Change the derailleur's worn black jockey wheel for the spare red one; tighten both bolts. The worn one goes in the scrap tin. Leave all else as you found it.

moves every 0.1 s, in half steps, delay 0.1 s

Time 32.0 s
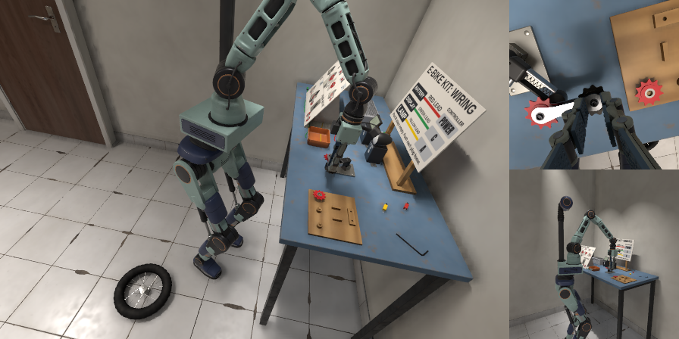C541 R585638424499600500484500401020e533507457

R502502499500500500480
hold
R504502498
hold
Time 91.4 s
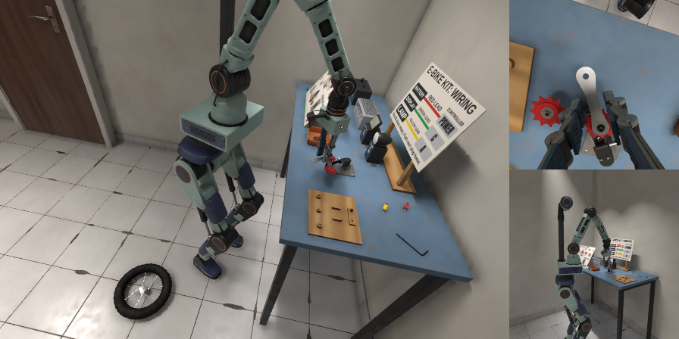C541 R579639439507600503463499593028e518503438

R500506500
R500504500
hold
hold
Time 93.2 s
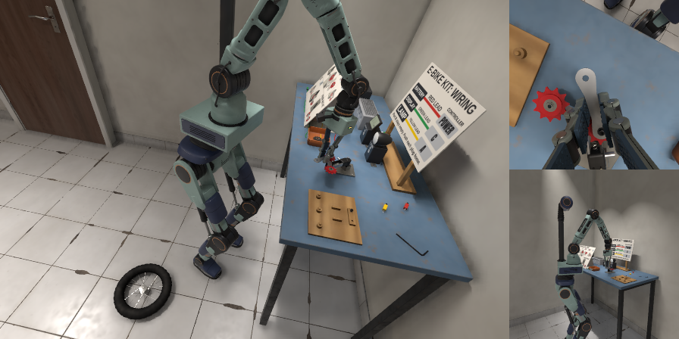C541 R581640437494600497443499582015e525506437

R514498488499440498500
R515498490499446498500
R514498493499454498500
R513500494502462499500
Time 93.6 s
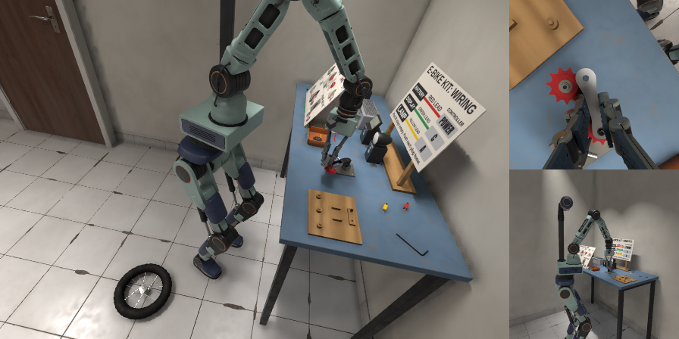C541 R584640434496600495413499550015e525507434

R512500496504464498500
R510502497505472497500
R505504497507484496500
R504504498507490496500
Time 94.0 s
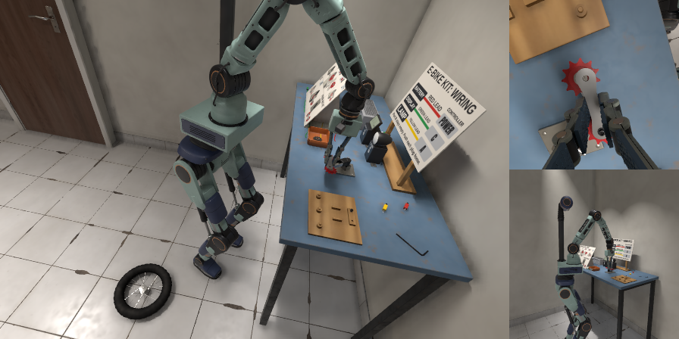C541 R586640433498600496403499525015e525509430

R504504498505490497500
R504502498502488499500
R504502500502486499500
hold
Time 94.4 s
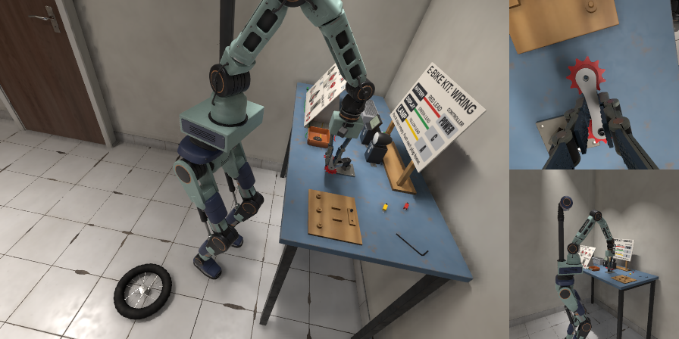C541 R587640433500600500401500516015e524509427

R502502499500502500500
R502502499500504500500
hold
hold
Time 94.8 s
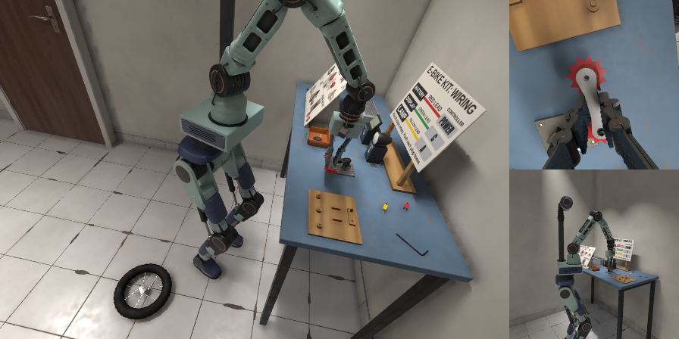C541 R587640433500600501401500515015e524510427

R500502500500500500514
R500502500500500500509
hold
hold
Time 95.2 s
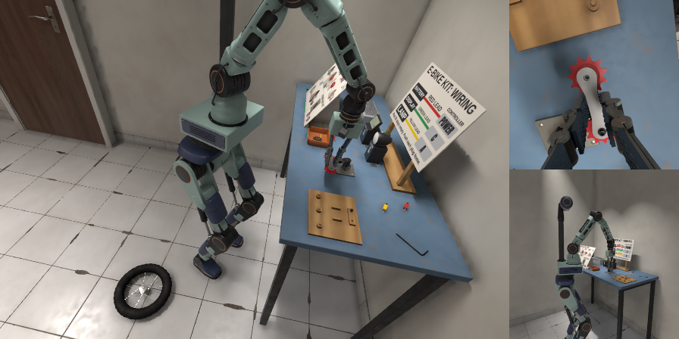C541 R587641433500600501401500515024e524510427

R499488498
R502466495
R504460482
R510470462
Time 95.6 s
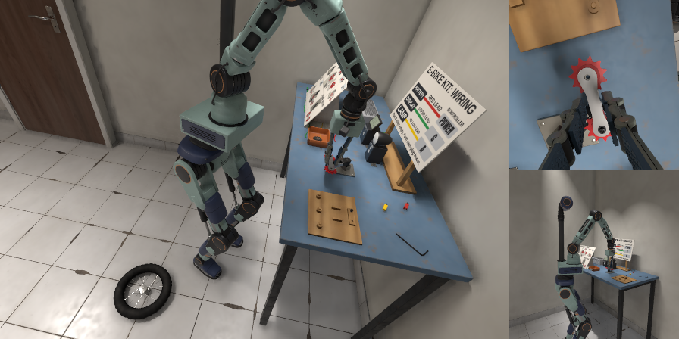C541 R587637433500600501401500515024e522508427

R518486437500502500500
R522496420
R526506409
R529514401
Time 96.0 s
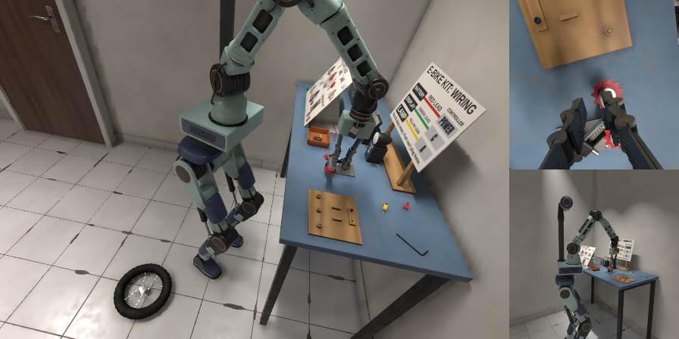C541 R591633420500600501401500516024e521510423

R528526403498500501500
R525542411
R522552427
R518552442
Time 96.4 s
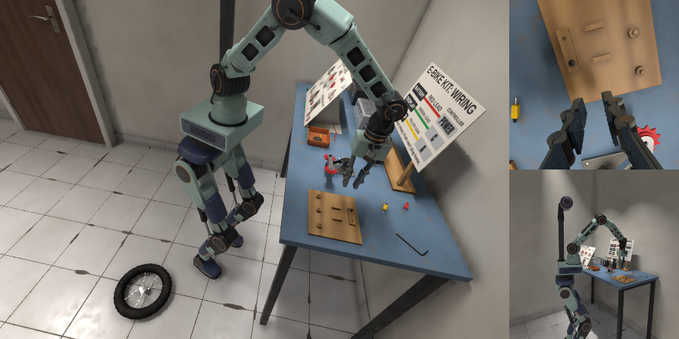C541 R597639400499600501401499516024e526519412

R513544455
R511534468
R505522479
hold
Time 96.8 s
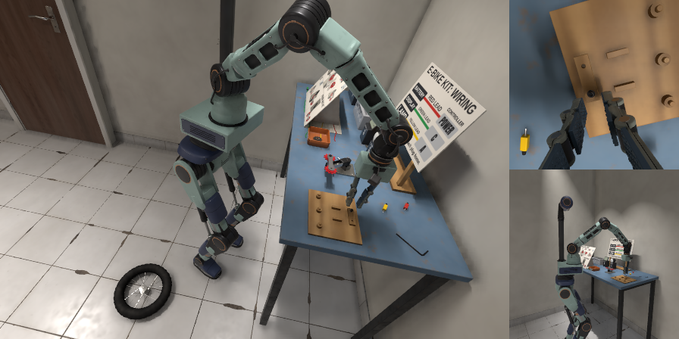C541 R600648389499600501401499516024e530528405

hold
hold
hold
R500508500500500500496
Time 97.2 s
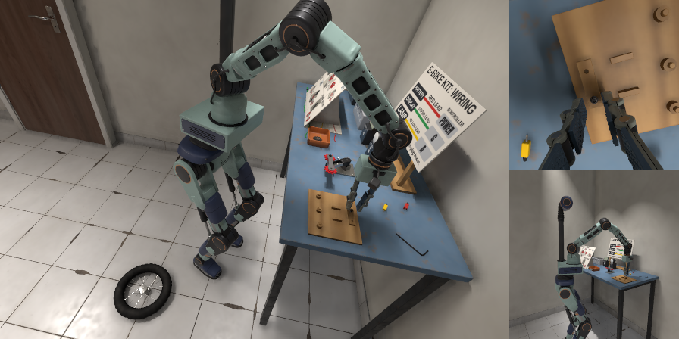C541 R600650388500600501401500516024e531529405

R499516498
R499518498
R500514500
R501508502498500501500
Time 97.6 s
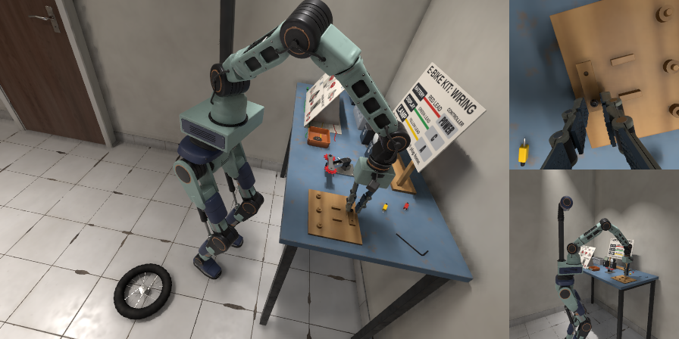C541 R600652388500600501401500516020e531530404

hold
R500500500
hold
R499500498500500500480
R500500500
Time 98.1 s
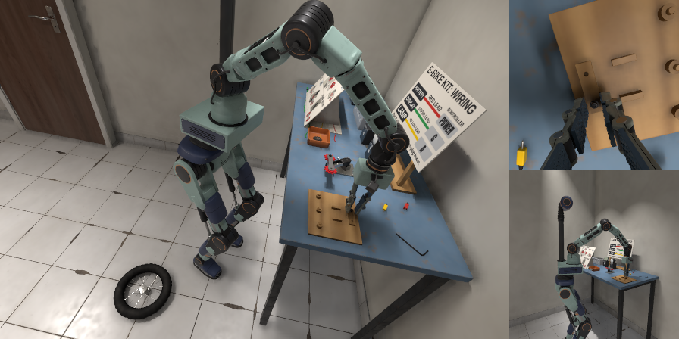C541 R600653388499600500401499516020e532530404

hold
hold
hold
hold
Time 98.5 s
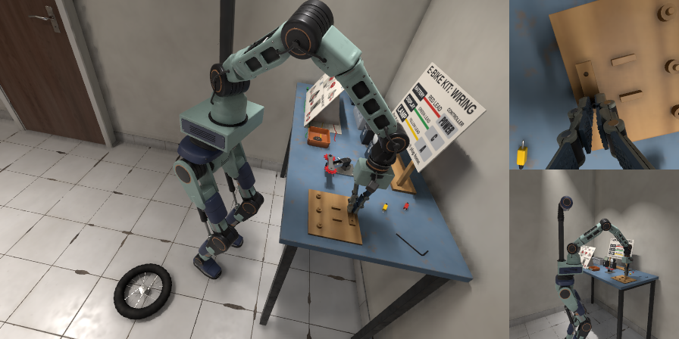C541 R600653388499600500401499516007e532530404

hold
hold
R500490500
R500480500
R499472503502498499500
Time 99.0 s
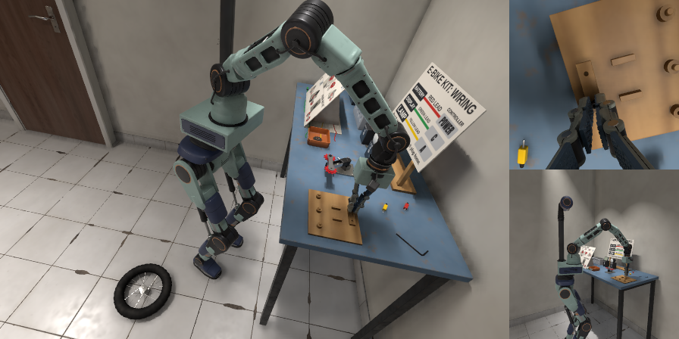C541 R600652388499600500401499516006e532530404

R498470505501492497500
R494462514500480500500
R488452526500466500500
R484438539500452500500
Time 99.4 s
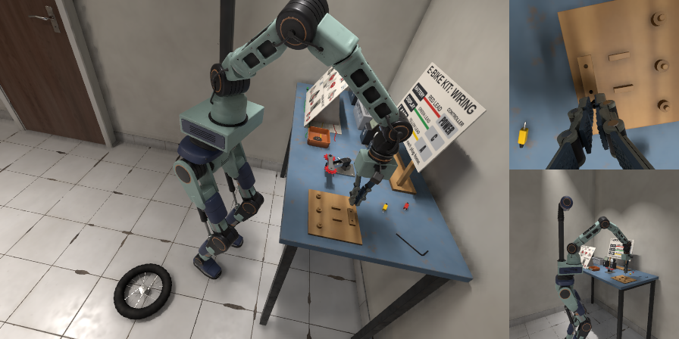C541 R599644390500600500400500505006e528526406

R479428548501436502500e453462514
R473432563504418500500
R468446574508404498500
R466470580512398496500
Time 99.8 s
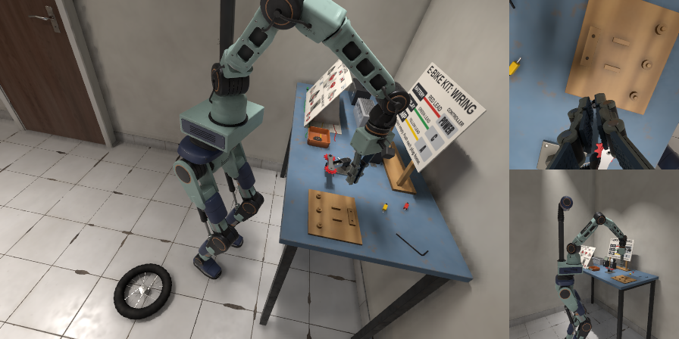C541 R594630402501600501412502453006e519517409

R469492576515400495500
R473506567514412493500
R477512556513428491500
R483520542510448493500e484524463
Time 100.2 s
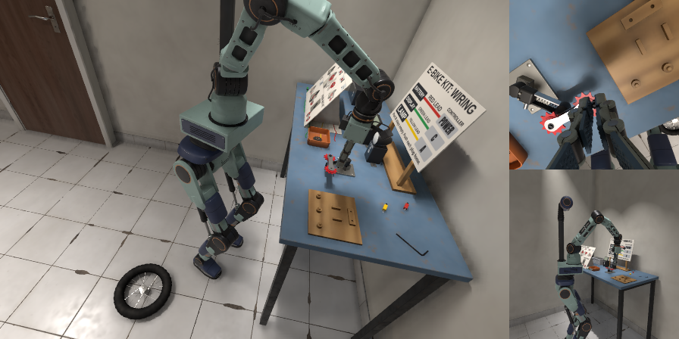C541 R587628418502599511463511408006e509516407

R488524526506466495500e493530463
R496516513504484498500e496522475
R500506504
hold
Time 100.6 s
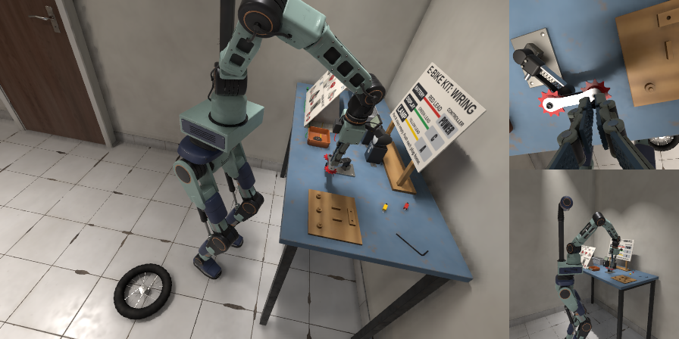C541 R585632423503599516484516403006e507520400

hold
R502504504
R502508508
R501512506
R501512502
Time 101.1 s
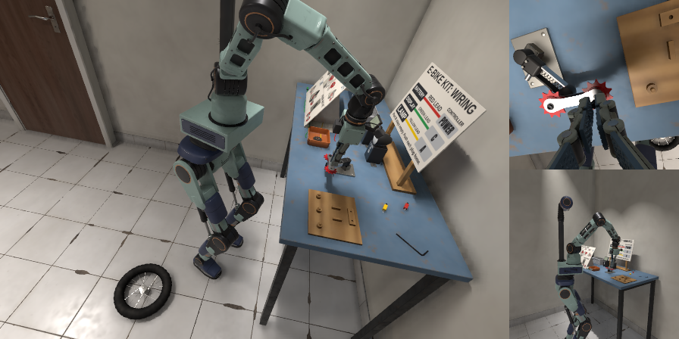C541 R585633423503599516484516403006e508521400

R500510500
R500508500
R500508500
R500510500
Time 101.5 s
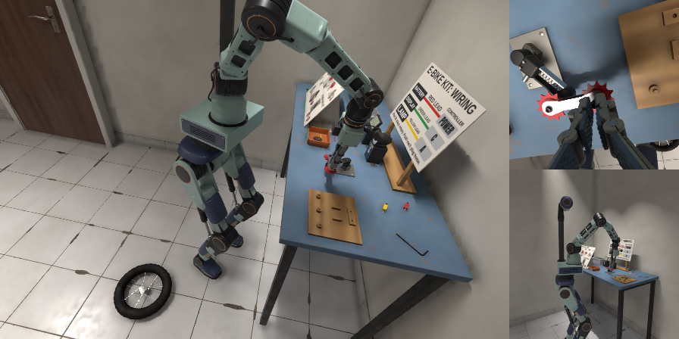C541 R585635424503599516484516403006e509522400

R499510498
R499512494
R499512494498500501500
R498512492496500502500
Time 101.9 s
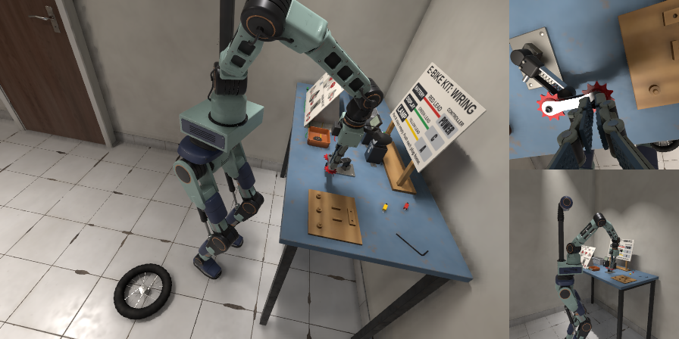C541 R585635424503599516484516403006e509522399

R498512496487500502500
R501512502479500504500
R502512508478500504500
R501508511481500503500
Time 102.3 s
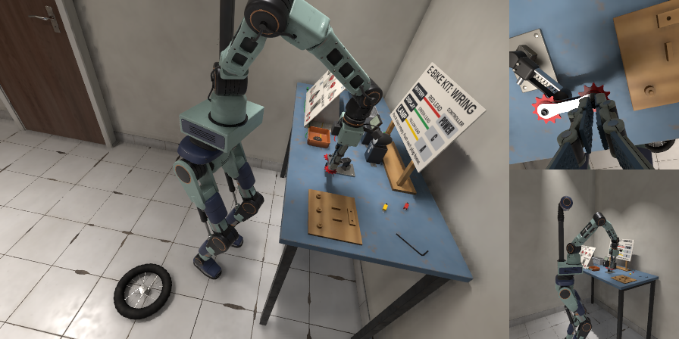C541 R585636423502600509484509402006e512520403

R499506507489500501500
R500508504
R500506504
hold
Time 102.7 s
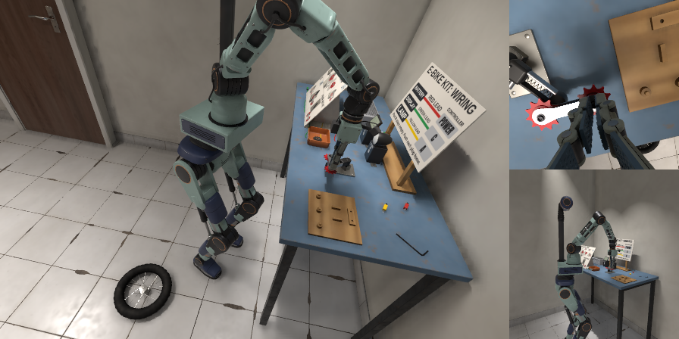C541 R586637424500600499484499401006e516517408

hold
R500506504503550501500
R500506504502600499500
R499506507502618499500
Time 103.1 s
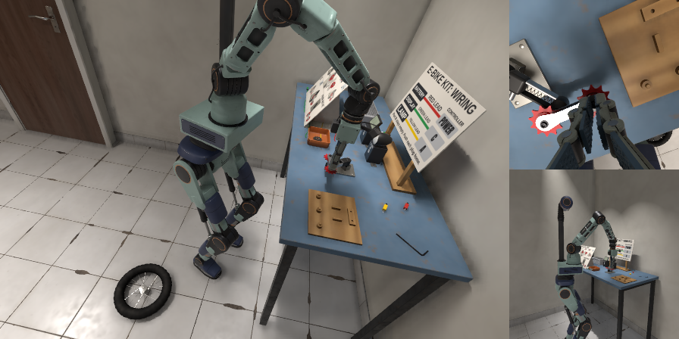C541 R586637424500600499459499409006e516516410

R499506507502618499500
R499506507502618499500
R499506507502620499500
R502506508502620499500
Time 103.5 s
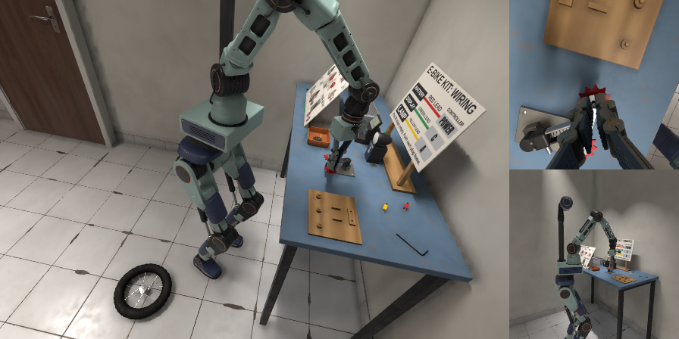C541 R585637424500600499403500474006e519511419

R502506508502620499500
R502506508502618499500
R502506508501620497500
R504506507501620497500
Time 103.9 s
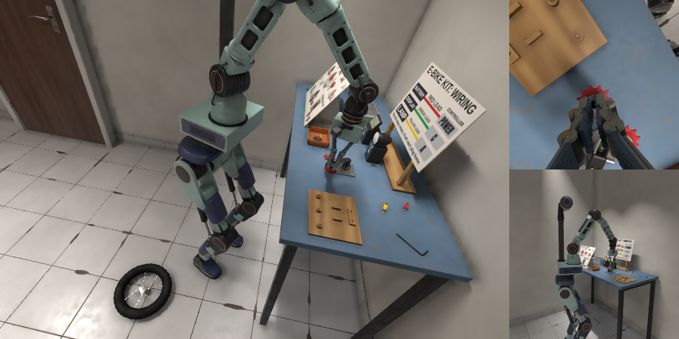C541 R585638424499600499419500559006e522508428

R504506507501620497500
R504506507502620499500
R504506507501622497500
R504506504501620497500
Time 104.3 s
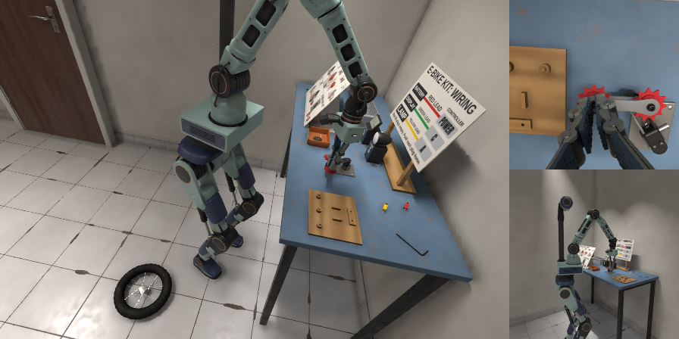C541 R585638424499600499497501600006e524506435

R504506504501618497500
R504506504501620497500
R504506504501620497500
R504506503501618497500
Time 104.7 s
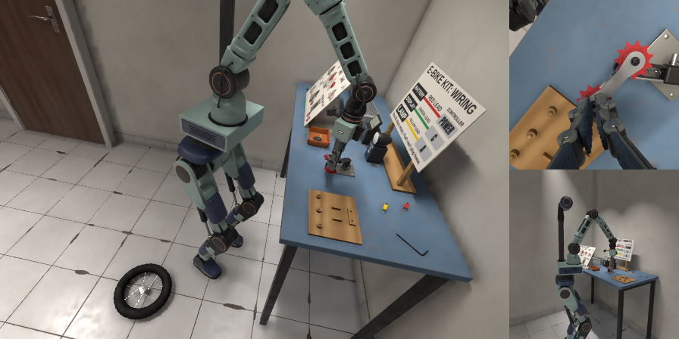C541 R585638424499600499576501565006e526506441

R504506503501620497500e508500516
R502506504501618497500
R502506504501620497500
R501506502499618498500
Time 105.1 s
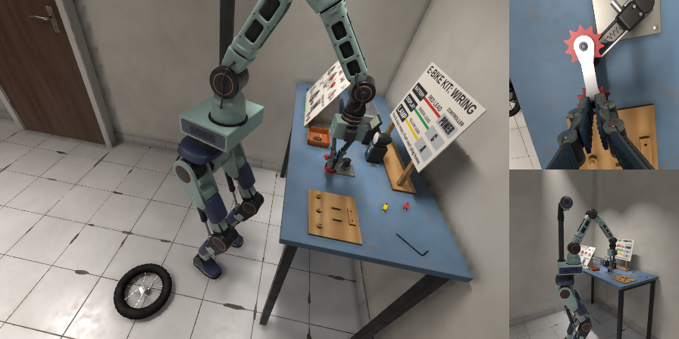C541 R585638424500600500598500482006e528505446

R501506502500620500500
R499506503502620499500
R499506503499620498500
R497506504499620498500
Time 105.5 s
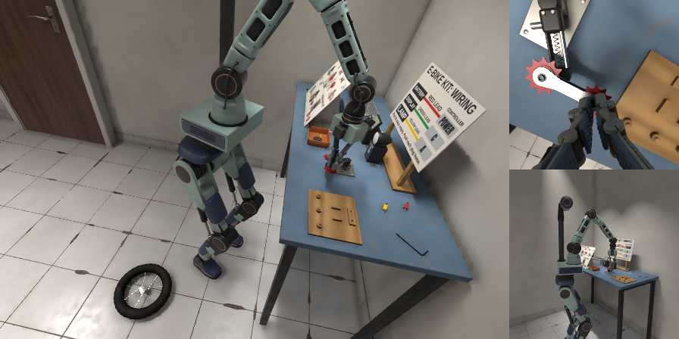C541 R586638424500600500547500412006e530506451

R498506505500612500500
R498506505503568501500
R498506505501526502500
hold
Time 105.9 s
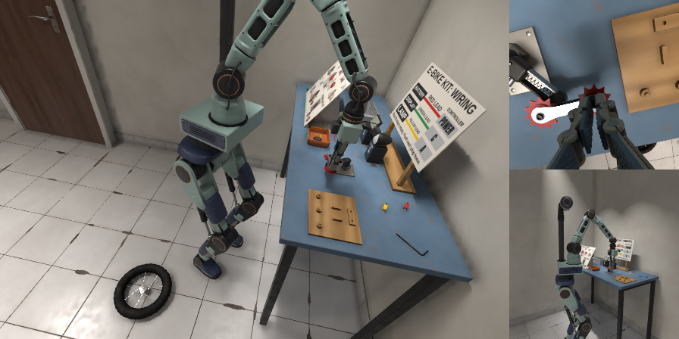C541 R586638424500600499485500401006e532506456

hold
R498506505503500501515
R498506505503500501514
hold
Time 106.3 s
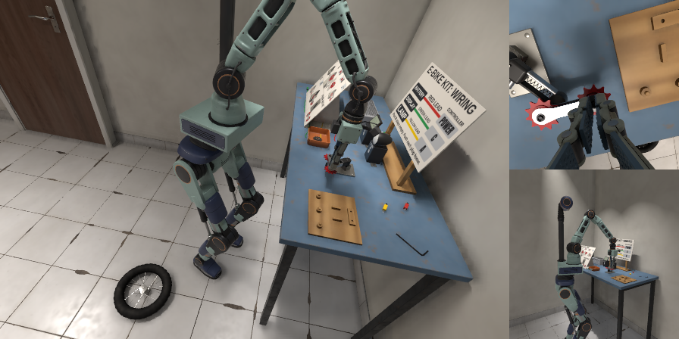C541 R586638424500600499484499401008e532506457

hold
R498506501500492500500
R498504501500450500500
R498502501501406502500
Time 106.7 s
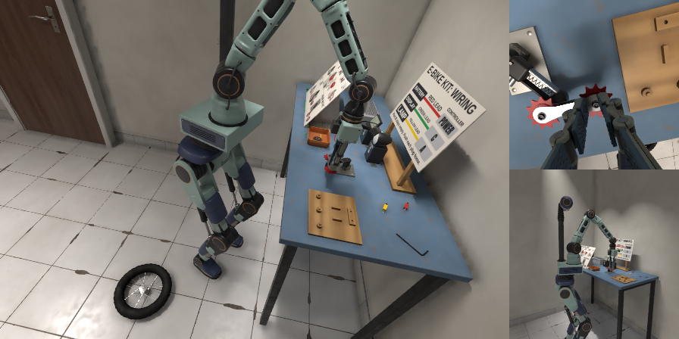C541 R586638425500600499491499400020e532506457

R500500500501386502500
R500498500501380502500
R500498500501382502500
R500498500501382502500
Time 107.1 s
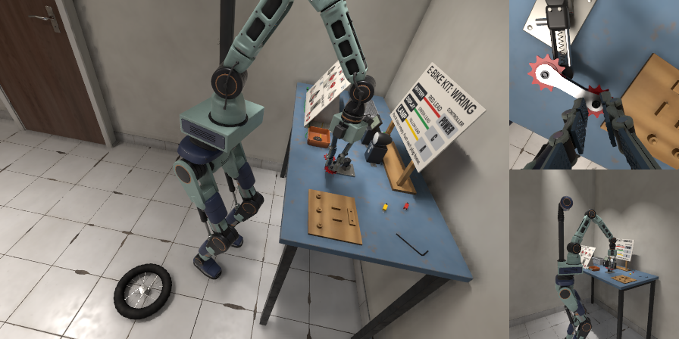C541 R585638425500600500569500428020e530506452

R500500500501380502500
R500500500501382502500
R500500500501382502500e488500468
R500500500500382500500
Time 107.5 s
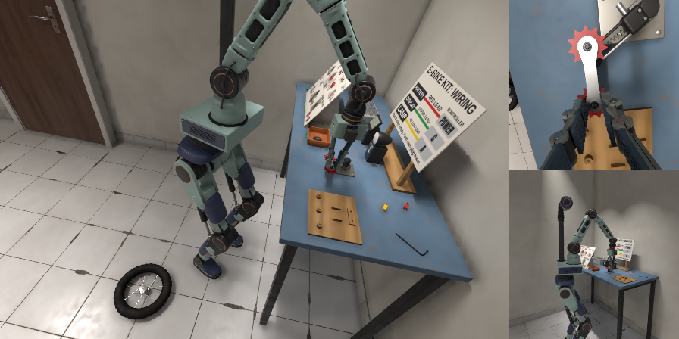C541 R585637425499600500600501509020e528505447

R500500500500382500500
R501500502501382502500
R500502500501382502500
R501502497501382502500
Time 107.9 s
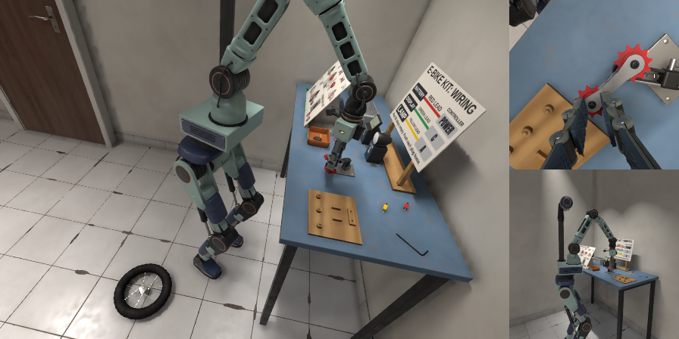C541 R586637425500600500555501584020e525505440

R500500500501382502500
R500500500500380500500
R500500500500382500500
R500500500501382502500
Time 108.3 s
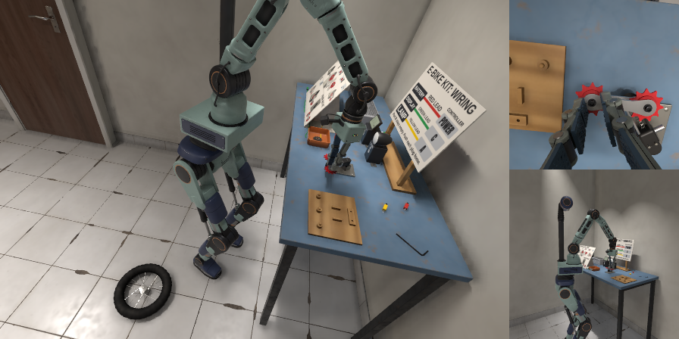C541 R585638425500600500469500595020e523506435

R502500499501382502500
R500500500500380500500
R500500500500382500500
R500500500498380501500e488512459
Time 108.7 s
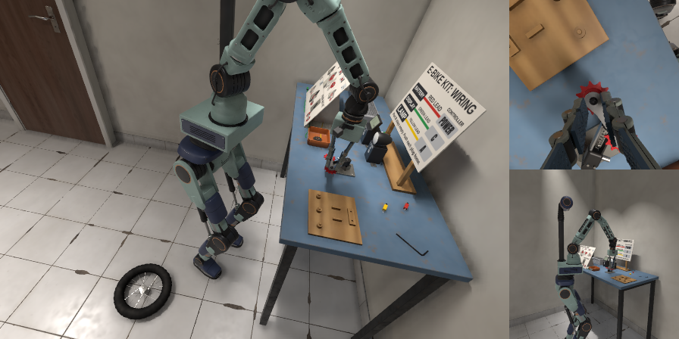C541 R585637425500600500406500535020e521508428

R500500500500384500500
R500502500501382502500
R500504500501382502500
R500504500500382500500
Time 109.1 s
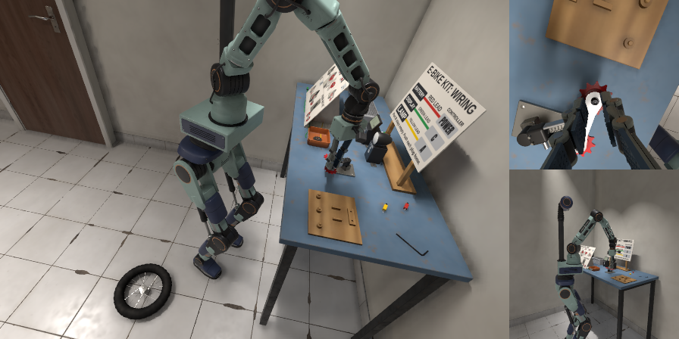C541 R586637425499600500415499448020e519511419

R500504500500382500500
R500504500500390500500
R500502500500430500500
hold
